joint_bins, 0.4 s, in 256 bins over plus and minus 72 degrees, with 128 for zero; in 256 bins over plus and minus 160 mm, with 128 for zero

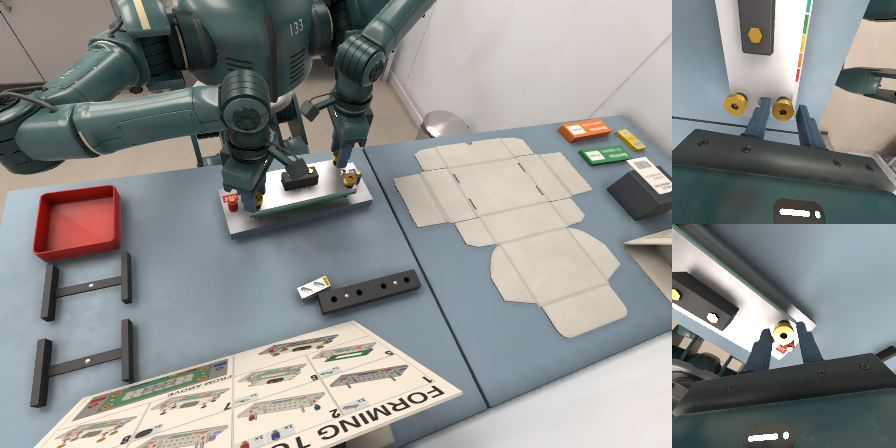R joints 98 38 -78 109 -77 103 -155, 405 -133 939, -1 1 -100, 74 -67 -1, 34. L joints 144 19 -127 114 -44 65 144, 357 68 939, 0 1 -100, -98 21 0, 37. Torso joints 255. Base. Camera 769 -237 1440, -43 36 -83, 45 88 16

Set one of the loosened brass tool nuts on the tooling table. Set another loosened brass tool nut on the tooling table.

131 128 125 128 130 126 177 84 119 133 138 128 119 136 86 85 128 128 128 128
